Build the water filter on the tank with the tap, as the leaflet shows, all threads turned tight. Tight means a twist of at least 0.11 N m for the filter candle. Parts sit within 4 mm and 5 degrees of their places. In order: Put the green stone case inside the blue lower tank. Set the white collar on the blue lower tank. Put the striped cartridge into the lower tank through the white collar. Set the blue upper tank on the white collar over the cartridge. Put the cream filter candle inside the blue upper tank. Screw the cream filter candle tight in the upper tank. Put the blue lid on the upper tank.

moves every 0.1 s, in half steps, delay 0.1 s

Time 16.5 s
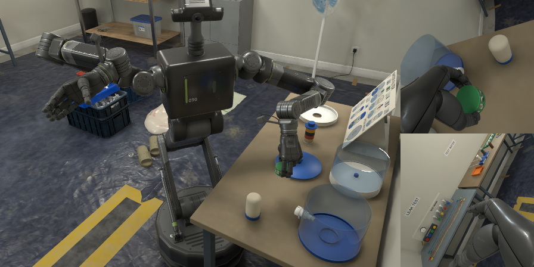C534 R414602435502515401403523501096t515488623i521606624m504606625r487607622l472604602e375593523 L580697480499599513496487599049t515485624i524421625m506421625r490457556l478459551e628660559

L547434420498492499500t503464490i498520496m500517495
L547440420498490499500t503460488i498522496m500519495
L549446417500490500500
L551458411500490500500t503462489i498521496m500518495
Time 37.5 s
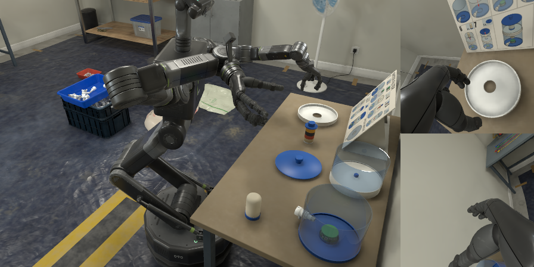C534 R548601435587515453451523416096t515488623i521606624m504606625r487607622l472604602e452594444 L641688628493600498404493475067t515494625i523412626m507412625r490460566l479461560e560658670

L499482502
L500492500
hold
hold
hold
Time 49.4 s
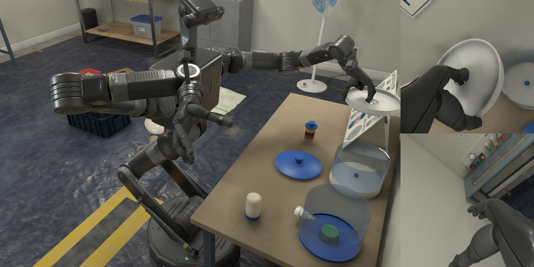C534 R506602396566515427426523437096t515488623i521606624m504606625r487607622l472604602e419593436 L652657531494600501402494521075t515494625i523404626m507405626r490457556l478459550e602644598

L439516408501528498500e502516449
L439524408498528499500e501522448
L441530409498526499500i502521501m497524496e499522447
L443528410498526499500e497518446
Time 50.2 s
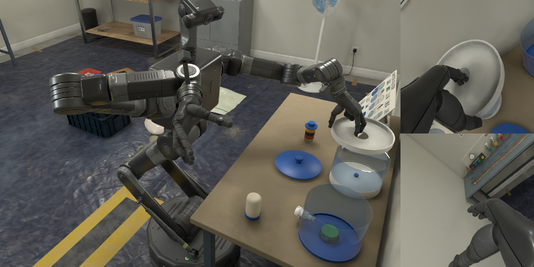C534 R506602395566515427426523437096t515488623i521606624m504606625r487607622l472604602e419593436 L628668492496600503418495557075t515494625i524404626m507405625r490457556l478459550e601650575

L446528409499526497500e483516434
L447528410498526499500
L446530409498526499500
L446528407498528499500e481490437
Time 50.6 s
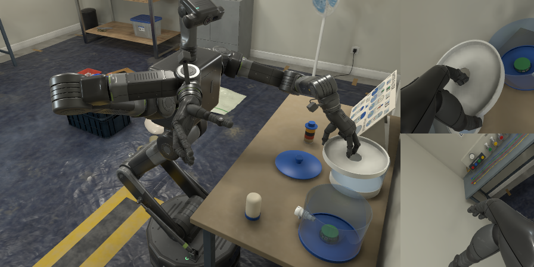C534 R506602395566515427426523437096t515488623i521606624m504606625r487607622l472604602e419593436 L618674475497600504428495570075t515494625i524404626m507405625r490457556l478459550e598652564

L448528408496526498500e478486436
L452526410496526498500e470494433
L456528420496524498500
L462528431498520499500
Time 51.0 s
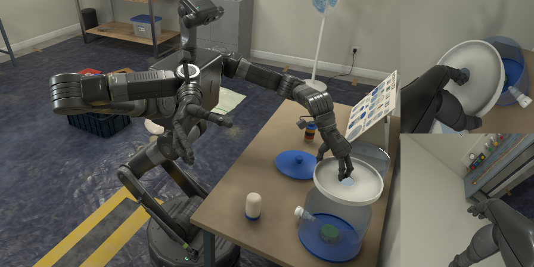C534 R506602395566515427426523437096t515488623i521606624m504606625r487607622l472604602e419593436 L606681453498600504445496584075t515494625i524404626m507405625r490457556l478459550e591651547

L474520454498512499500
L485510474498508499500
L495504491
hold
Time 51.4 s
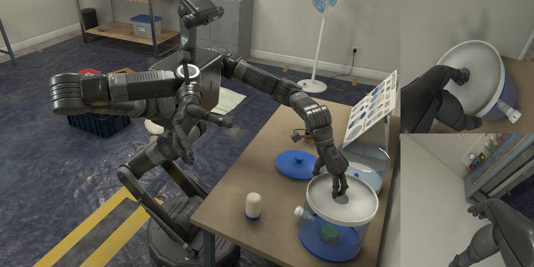C534 R506602395566515427426523437096t515488623i521606624m504606625r487607622l472604602e419593436 L601686444498600504452496588075t515494625i524404626m507405625r490457556l478459550e588651542

hold
L498496504498500499500
hold
hold
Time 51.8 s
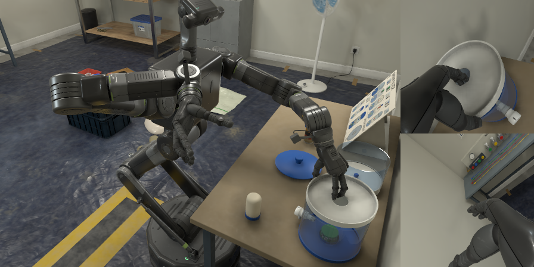C534 R506602395566515427426523437096t515488623i521606624m504606625r487607622l472604602e419593436 L601686444499600504453496588075t515494625i524404626m507405625r490457556l478459550e588651541

L501500503497500503500
L502504505494500504500
L501512507492500508500
L499516506492500508500
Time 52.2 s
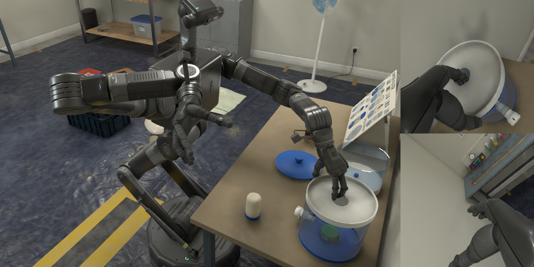C534 R506602395566515427426523437096t515488623i521606624m504606625r487607622l472604602e419593436 L601687444497600502453497588075t515494625i524404626m507405625r490457556l478459550e588652542

L500516504e505502509
L501514503497500501500e506494507
L501512503
L499510502
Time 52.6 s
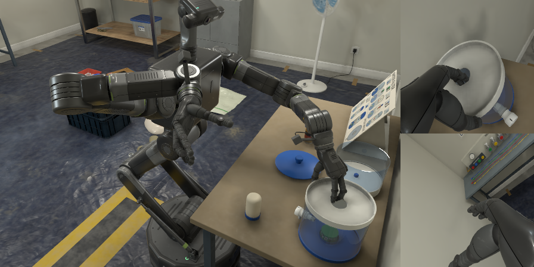C534 R506602395566515427426523437096t515488623i521606624m504606625r487607622l472604602e419593436 L601691444493600499453498588075t515494625i524404626m507405625r490457556l478459550e589654545

L499504502
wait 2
Lt502477498i501510501m498512499
L501500503t499500500i500501500m500501500
Lt500501500i500499500m500499500
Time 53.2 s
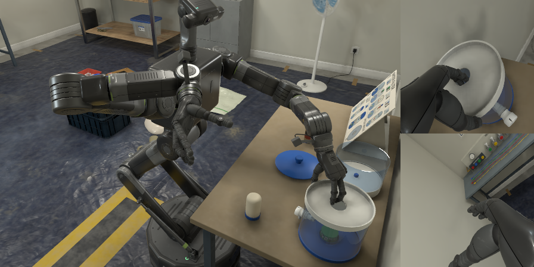C534 R506602395566515427426523437096t515488623i521606624m504606625r487607622l472604602e419593436 L601692444493600499453498588076t515495625i524404626m507405625r490457556l478459550e589654545

Lt500501500i500498500m500499500
Lt500501500i500498500m500498500
Lt500501500i500498500m500497500
Lt500502500i500498500m500497500
L499498502t500503500m500499500r500501501l500501501
Lt500506500r500501502l500501503
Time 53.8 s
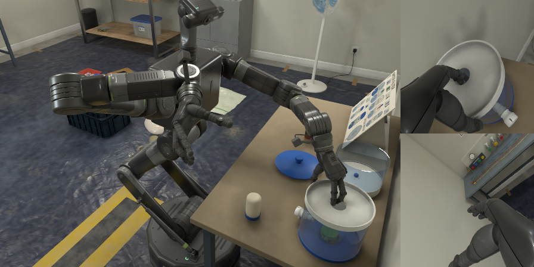C534 R506602395566515427426523437096t515488623i521606624m504606625r487607622l472604602e419593436 L601692444493600498453498588084t515499625i524400626m507400625r490457556l478459551e589654545

Lr500502506l501502506
L499492502t501507499i500497499m499496500r500501504
L498480504i500498499r500503504
L501462509499498502500t500495500i500502500m500506500r500501505l500500504
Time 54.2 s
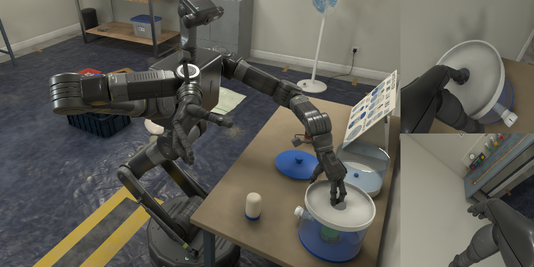C534 R506602395566515427426523437096t515488623i521606624m504606625r487607622l472604602e419593436 L601692444493600498453498588091t515506625i524399626m507400625r490459561l479461556e589654545

L505444519499494502500t500487501i500508500m500512500r500500505
L510440542497488501500t500488500i500506499m500512500
L515450572496480500500t500490500m500511500
L520468596492472499500t500491500i500506499m500511500
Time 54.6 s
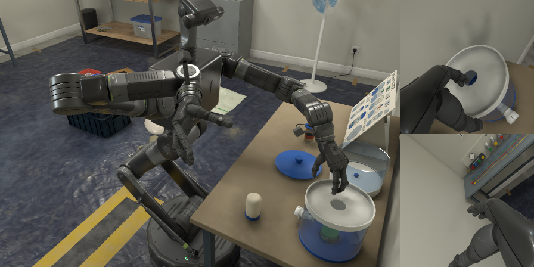C534 R506602395566515427426523437096t515488623i521606624m504606625r487607622l472604602e419593436 L602683448493600497449499586073t515497625i523408627m506408625r490460566l478461560e592650548

L523486608491468496500t500496500i500510500m500505500e532524599
L525500613489466495500t500498500i500510500m500504500
L523510614490466493500t500498500i500504500
L523514614490466493500i500503500
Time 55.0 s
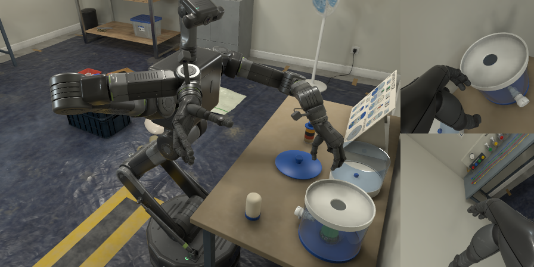C534 R506602395567515427426523437096t515488623i521606624m504606625r487607622l472604602e419593436 L607679469497599489432506573057t515490625i523417626m506417626r490460566l478461560e599654568

L523516614491466492500m500502500
L524516615492466492500t501485498i500509499m500509498r500500498l501500498e494524600
L523516612493468495500t500499500i500501500m500502500r499500500l501500500
L525516613494466498500i500498500m500498500r500500501
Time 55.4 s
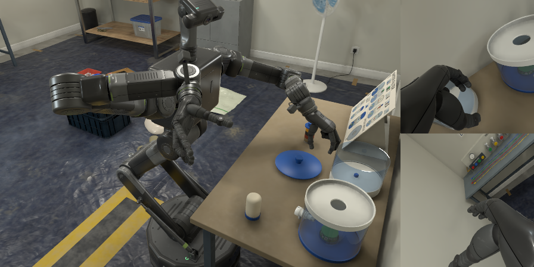C534 R506602395567515427426523437096t515488623i521606624m504606625r487607622l472604602e419593436 L613682494507598481416516551042t516481624i523424625m506424625r490460565l479461559e599660595

L526516611496466500500r500500501l500500501
L526516611497468503500
L525516609498468506500m500499500
L526516611497468507500
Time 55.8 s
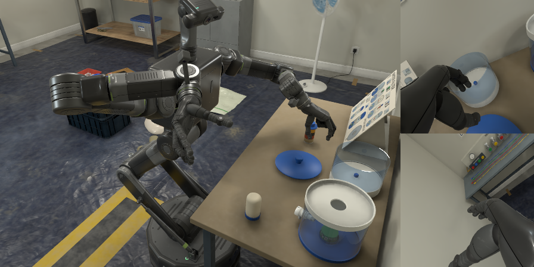C534 R506602395567515427426523437096t515488623i521606624m504606625r487607622l472604602e419593436 L618686517511597480406517529052t515487625i523420626m506420625r490460566l479461560e595659614

L526516611496468509500
L526516611495470511500
L527514610493470510500
L527514610492470509500
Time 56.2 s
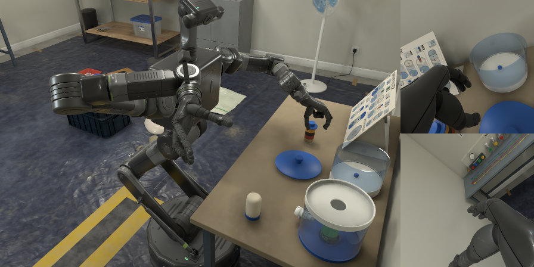C534 R506602396567515427426523437096t515488623i521606624m504606625r487607622l472604602e419593436 L623689538510597479401512509052t515487625i523420626m506420625r490460566l479461560e589655629

L526516611492470508500
L525514604493470506500
L521512592494472504500
L516510570495480502500
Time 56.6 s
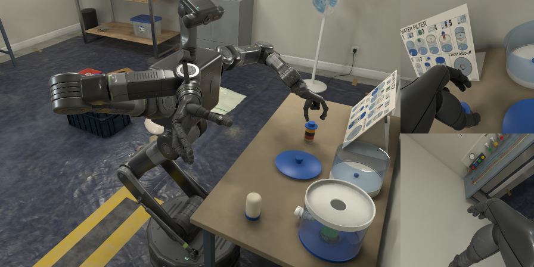C534 R506601396567515427426523437096t515488623i521606624m504606625r487607622l472604602e419593436 L629692563510596475401506485052t515487625i523420626m506420625r490460566l479461560e576643648

L512506549497486501500
L508504527500492500500
hold
hold
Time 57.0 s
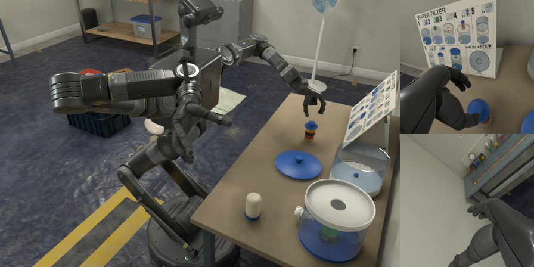C534 R506601396566515427426523437096t515488623i521606624m504606625r487607622l472604602e419593436 L631693572512596474403505476052t515487625i523420626m506420625r490460566l479461560e572639651

hold
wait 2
L502500496
hold
hold
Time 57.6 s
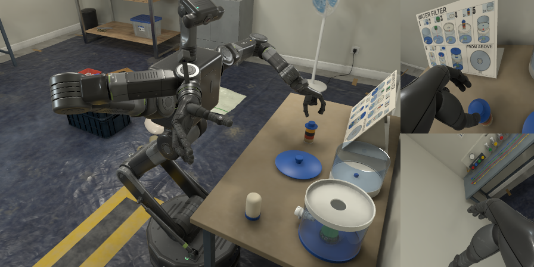C534 R506601396566515427426523437096t515488623i521606624m504606625r487607622l472604602e419593436 L631694571512596474403505476052t515487625i523420626m506420625r490460566l479461560e573640651

hold
L501512498
L501526498
L501544498
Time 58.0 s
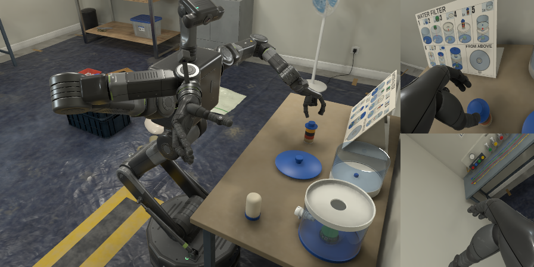C534 R506601396566515427426523437096t515488623i521606624m504606625r487607622l472604602e419593436 L631696571512596474403505476052t515487625i523420626m506420625r490460566l479461560e573641651

L501552498
L501548498
L500534500
L500516500
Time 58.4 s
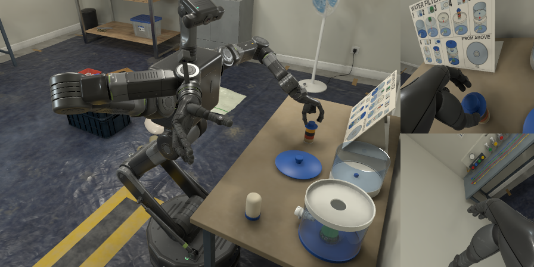C534 R506601396566515427426523437096t515488623i521606624m504606625r487607622l472604602e419593436 L631705571512596474403505476052t515487625i523420626m506420625r490460566l479461560e574643650

hold
hold
Lt500497500i500503500m500503500
Lt500491500i500508500m500508500
Lt500488500i500512500m500512500
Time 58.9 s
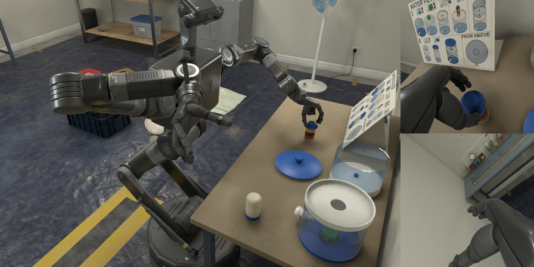C534 R506601396566515427426523437096t515488623i521606624m504606625r487607622l472604602e419593436 L631706571512596474403505476049t515485625i523422626m506422625r490460566l479461560e574644650

Lt500488500i500513500m500512500
Lt500496499i500503500m500502500
Lt501482495i499509497m500507497r500500498l500500498
Lt503467487i498515494m499514493r500500497
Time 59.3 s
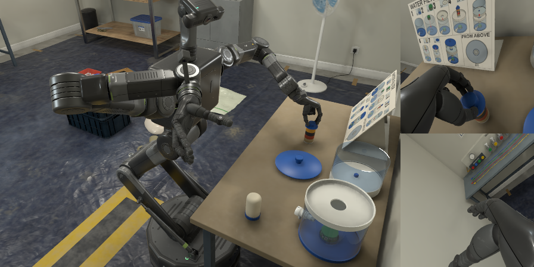C534 R506601396566515427426523437096t515488623i521606624m504606625r487607622l472604602e419593436 L631706571512596474403505476028t515475625i523432626m506432625r490460566l479461560e574644650

Lt505459481i498522492m499520491r500500497l501500497
Lr500500497
L501490498i497522492m500521491r500500497l501499497
L501482498t505461481r500500497
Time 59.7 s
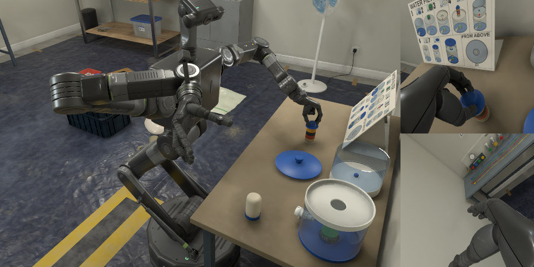C534 R506601396566515427426523437096t515488623i521606624m504606625r487607622l472604602e419593436 L631706571512596474403505476023t515472624i525434625m507433624r490460562l479460556e574644650

L503466499i496521493r500500497l500500498
L502454501t505461482i496520493m498520492r500499497l500500498
L500444500t505463483i496519493m497519492l500500498
L500444500t505465485i497518494m497518493r500499498l500499498
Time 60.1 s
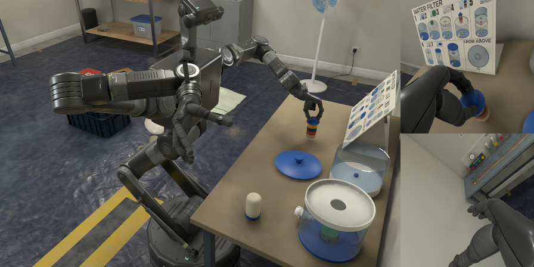C534 R506601396566515427426523437096t515488623i521606624m504606625r487607622l472604602e419593436 L631698571512596474403505476023t515472624i524434625m507433625r490459558l479460553e573641651

L501456498t504468486i497517494m499516493
L501472498t504469488i498516495m500515494r499499498l500499499
L501486498t504470488m500514494l500499499
Lt503471489i498515495r500499499
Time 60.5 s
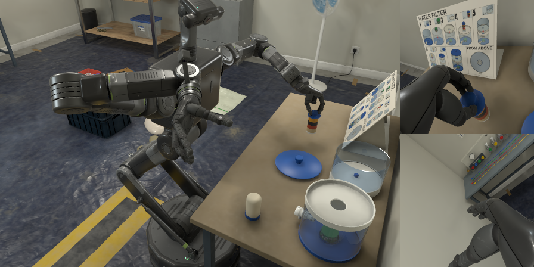C534 R506601396566515427426523437096t515488623i521606624m504606625r487607622l472604602e419593436 L631691571512596474403505476023t516472624i524434625m506433625r490458557l478459552e573640651

Lm500514495r500499499
L500500500
hold
hold
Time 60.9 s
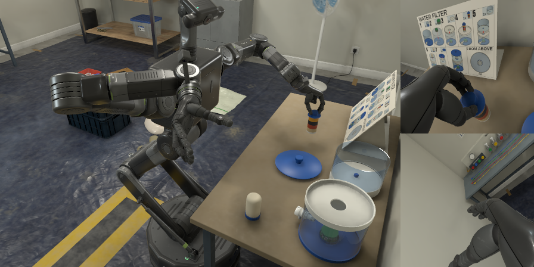C534 R506601396566515427426523437096t515488623i521606624m504606625r487607622l472604602e419593436 L631691571512596474403505476023t516472624i524434625m506433625r490457556l478458551e573639651

L498494488500502500500
L498488475500504500500t503470488i497516495m499515494
L496480455500508500500
L492472433500514500500
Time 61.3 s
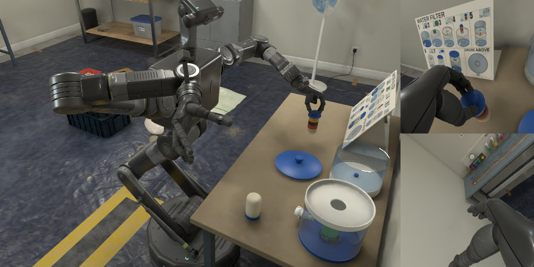C534 R506601396566515427426523437096t515488623i521606624m504606625r487607622l472604602e419593436 L631690568511596474403505478023t516472624i523434625m506433625r490457556l478458551e574641650

L489464415502518501500
L488460401502522501500
L486456396500522500500e557534418
L486456396500522500500e555522419
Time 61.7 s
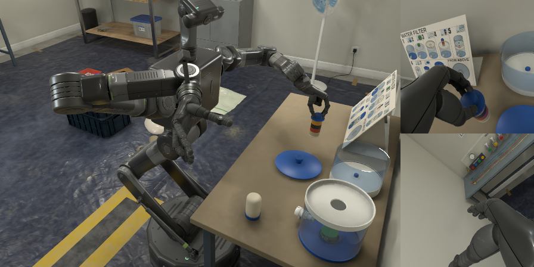C534 R506601396566515427426523437096t515488623i521606624m504606625r487607622l472604602e419593436 L628682547507596474400505493023t516472624i523434625m505433625r490457556l478458551e586651635

L486456396500522500500
L486458396500522500500
L485456398500522500500
L485458398501522498500t502469488i498517494
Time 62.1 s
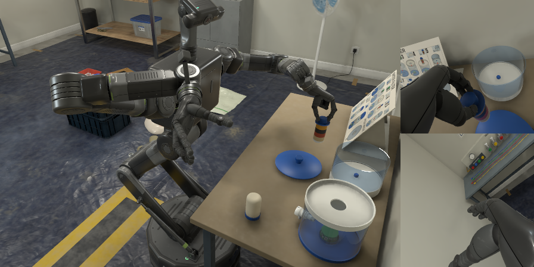C534 R506602396566515427426523437096t515488623i521606624m504606625r487607622l472604602e419593436 L625674528503596473400505507023t516472624i523434625m505433625r490457556l478458551e594653621

L485460398501522498500
L484462395500522500500
L484464395500522500500
L484464395500524500500
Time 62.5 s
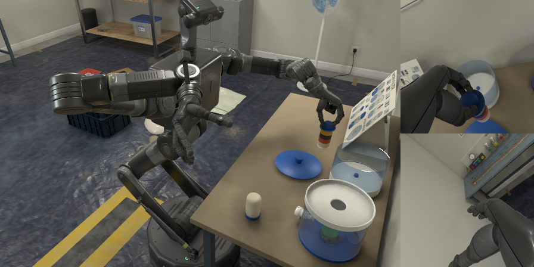C534 R506602395566515427426523437096t515488623i521606624m504606625r487607622l472604602e419593436 L621666506499597474403505523023t515472624i523434625m505433625r490457556l478458551e601652601

L484466395499524497500t502468487m501516493
L484466395499522497500
L484466395498522499500e496480404
L483466397500522500500e490478406
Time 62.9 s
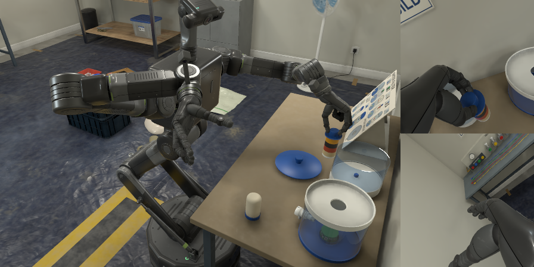C534 R506602395566515427426523437096t515488623i521606624m504606625r487607622l472604602e419593436 L617659481495597475409505541023t515472624i523434625m507433625r490457556l478458551e602646576

L484472395500522500500e483476408
L484478395499522497500
L484486395499524497500
L485494393498524499500
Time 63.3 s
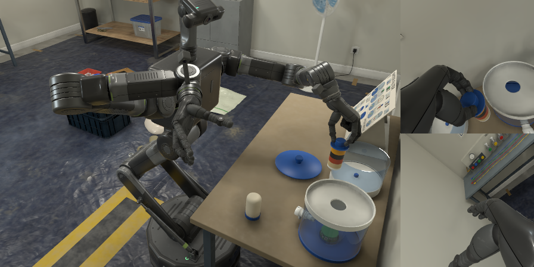C534 R506602395566515427426523437096t515488623i521606624m504606625r487607622l472604602e419593436 L614655461492597477416505554023t515472624i523434625m507433625r490457556l478458551e599642561

L485502393498522499500
L484512395498522499500
L484524410498520499500t503469487m499515493
L489530430499516497500e461480444
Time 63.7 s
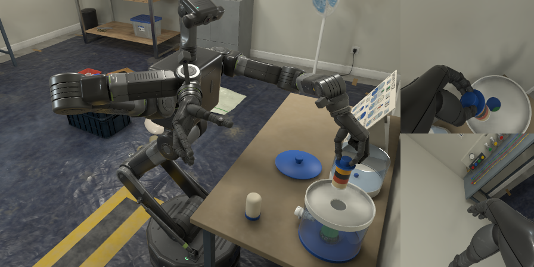C534 R506602395566515427426523437096t515488623i521606624m504606625r487607622l472604602e419593436 L610657439488597479426505567023t515472624i523434625m507433625r490457556l478458551e591637543

L495528456499510497500e474482465
L499518478e485490480
L501510494t504467486i498517494m499516493e492498492
hold
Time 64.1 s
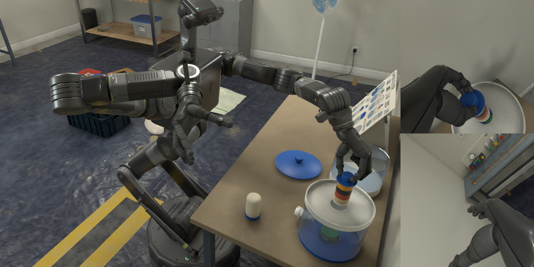C534 R506602395566515427426523437096t515488623i521606624m504606625r487607622l472604602e419593436 L609663430487597480431506572023t515472624i523434625m506433624r490457556l478458551e584634534

hold
hold
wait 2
L498496504
L498494506
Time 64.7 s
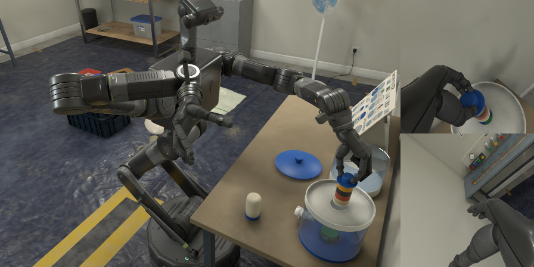C534 R506602395566515427426523437096t515488623i521606624m504606625r487607622l472604602e419593436 L609663430487597480430506571023t515472624i523434625m506433624r490457556l478458551e584634534

L499494508
L499494506
hold
hold
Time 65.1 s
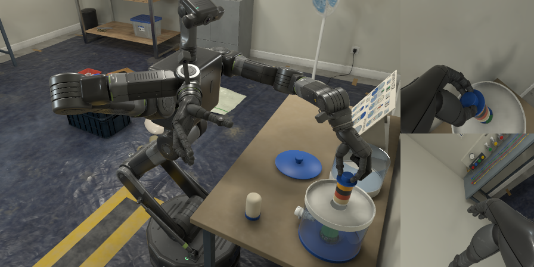C534 R506602395566515427426523437096t515488623i521606624m504606625r487607622l472604602e419593436 L609663430487597480430506571023t515472624i523434625m506433624r490457556l478458551e585634534

L497506501499502502500
L497520503e503506503
L497542503499502502500e506508507
L498560504e507508509
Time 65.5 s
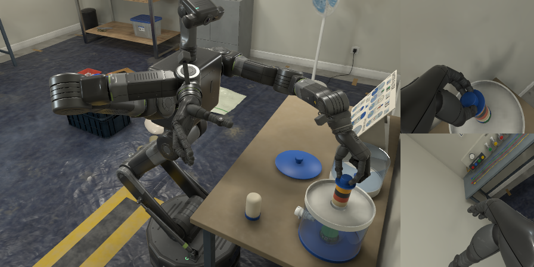C534 R506602395566515427426523437096t515488623i521606624m504606625r487607622l472604602e419593436 L609666430486597480431505572023t515472624i523434625m506433624r490457556l478458551e585635535

L499574502e504510506
L500578504e502520505
L500560504
L498542504
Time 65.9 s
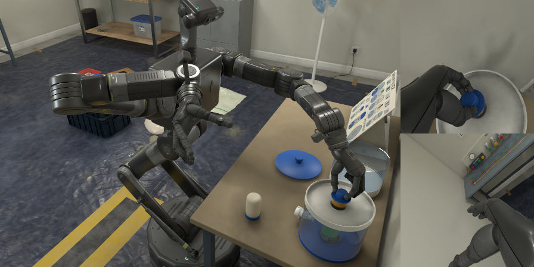C534 R506602395566515427426523437096t515488623i521606624m504606625r487607622l472604602e419593436 L609682430486597480431505572023t515472624i523434625m506433624r490457556l478458551e586638536

L499526502
L499518502
L499512502
L498510504
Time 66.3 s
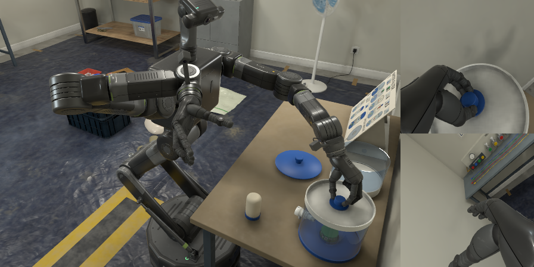C534 R506602395566515427426523437096t515488623i521606624m504606625r487607622l472604602e419593436 L609688430486597479431505572023t515472624i523434625m506433624r490457556l478458551e586641536

L498504504
L500504504
Lt503467486i498518493m500517493
hold
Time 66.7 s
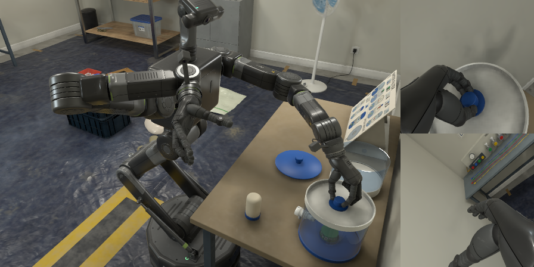C534 R506602395566515427426523437096t515488623i521606624m504606625r487607622l472604602e419593436 L609688430486597479431506572023t515472624i524434625m506434624r490457556l478458551e586642536

hold
L499496502
L499490502
L501484503
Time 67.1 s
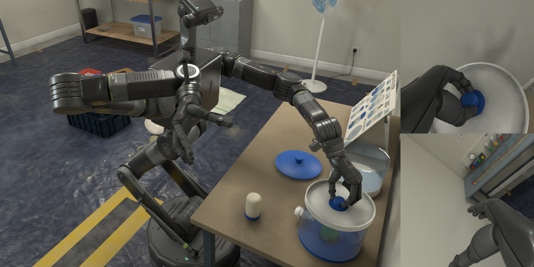C534 R506602395566515427426523437096t515488623i521606624m504606625r487607622l472604602e419593436 L609688430486597480431505572023t515472624i525435625m507433624r490457556l478458551e586642536

L501482503
L498486504
L498492504
hold
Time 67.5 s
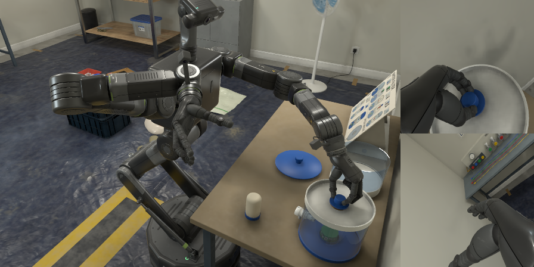C534 R506602395566515427426523437096t515488623i521606624m504606625r487607622l472604602e419593436 L609686430486597479431505572023t515473624i525435625m507433624r490457556l478458551e586641536

hold
hold
L499500502
L501504503
L501508503
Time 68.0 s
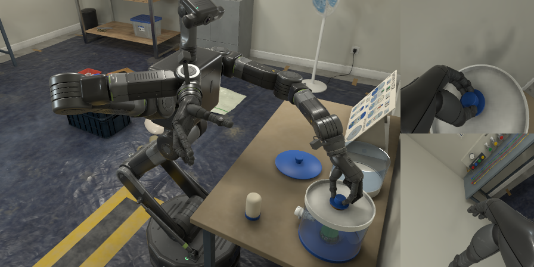C534 R506602395566515427426523437096t515488623i521606624m504606625r487607622l472604602e419593436 L609686430486597479431505572023t515473624i525435625m507433624r490457556l478458551e586641536

L501510503
L499510502
L498506504t505466486m499516493
L500506504
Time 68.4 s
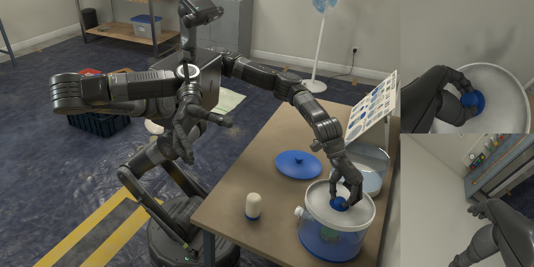C534 R506602395566515427426523437096t515488623i521606624m504606625r487607622l472604602e419593436 L609688430486597479431506572023t515472624i525435625m507433624r490457556l478458551e585642536

hold
hold
hold
L499498502
